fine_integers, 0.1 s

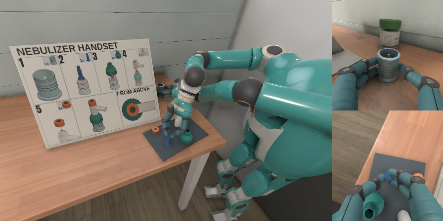R 522 30 65, 32 30 -90, 69 -72 1, 3, tips 0 -11 145, 12 8 147, -12 9 147. L 527 -345 26, 77 -58 -25, -60 -80 0, 38, tips 0 29 145, 12 -27 147, -12 -26 147. Base. Camera 606 421 520, -12 -75 -65, -99 10 7
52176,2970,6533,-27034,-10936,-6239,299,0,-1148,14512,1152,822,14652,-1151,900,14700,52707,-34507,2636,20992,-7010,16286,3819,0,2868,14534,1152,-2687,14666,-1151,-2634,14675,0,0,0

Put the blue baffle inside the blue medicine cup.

52177,2976,6830,-27032,-10935,-6239,0,0,-314,14175,1152,278,14404,-1152,228,14425,52600,-34362,2636,20991,-7009,16287,2249,0,1930,14289,1151,-2011,14494,-1151,-2033,14524,-3,14,0
